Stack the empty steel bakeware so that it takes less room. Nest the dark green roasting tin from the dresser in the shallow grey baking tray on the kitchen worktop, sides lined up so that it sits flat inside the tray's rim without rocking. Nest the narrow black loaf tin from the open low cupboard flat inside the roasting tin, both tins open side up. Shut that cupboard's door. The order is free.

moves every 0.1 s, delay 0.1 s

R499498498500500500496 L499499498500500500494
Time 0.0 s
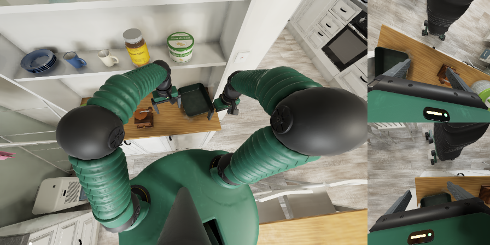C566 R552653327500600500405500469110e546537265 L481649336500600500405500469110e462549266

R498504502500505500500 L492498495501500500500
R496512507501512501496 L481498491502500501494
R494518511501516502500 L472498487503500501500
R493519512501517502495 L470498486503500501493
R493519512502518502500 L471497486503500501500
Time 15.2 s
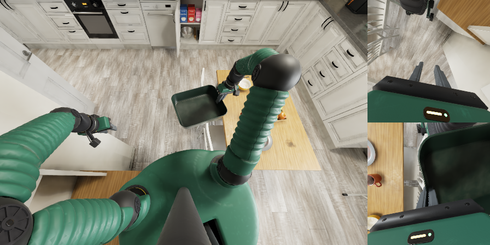C566 R559669360484599495406483469004e556554302 L409646305492597525405500470035e448537231

B570502505
B571501506
B572501506
B573501505
B572501505
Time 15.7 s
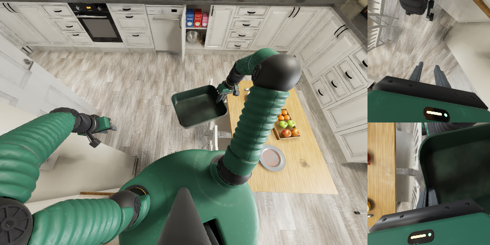C566 R559669360484599495406483469004e558554298 L409646304492597525405500470035e449537227

B571501505
B570501505
B569501506
B567501505
B564501505
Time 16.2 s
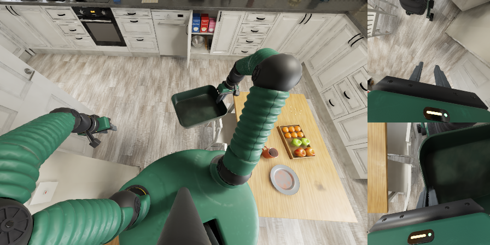C566 R559669360484599495406483470004e558554298 L409646304492597525405500470035e449537227

B561501505
B558501504
B554501504
R499495496 B550501504
B546500503
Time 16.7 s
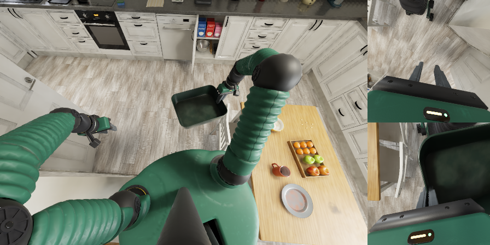C566 R559669359484599495406483470004e558554298 L409646304492597525405500470035e449537227

B542500503
B536500503
B531501502
B526501502
B521500502
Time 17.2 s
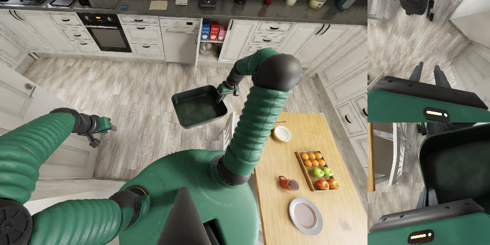C566 R559670359484599495406483470004e557554299 L409646304492597525405500470035e448537228

B515500501
B509500501
hold
B502500500
B505501500
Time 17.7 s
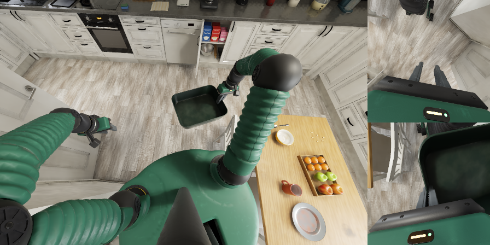C566 R559669359484599495406483470004e557554301 L409646304492597525405500470035e448537229

B510501500
B514500500
B519501500
B523501501
B527501501
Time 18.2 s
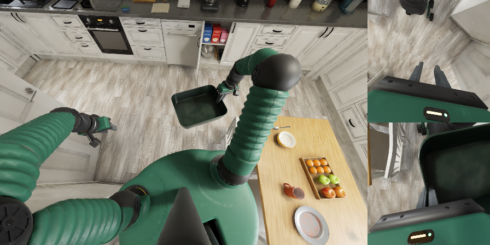C566 R559669360484599495406483469004e557554301 L409646305492597525405500470035e448537230

B531502501
B534502501
B538502501
B542502501
B545503501
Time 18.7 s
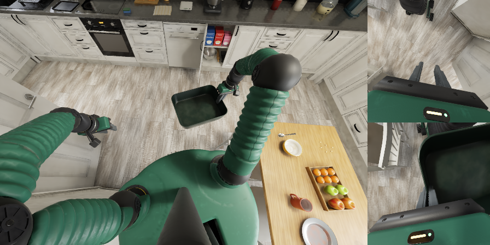C566 R559669360484599495406483469004e557554301 L409646305492596525405500470035e448537229

B548502501
B552502501
B555503501
B558504501
B560503501
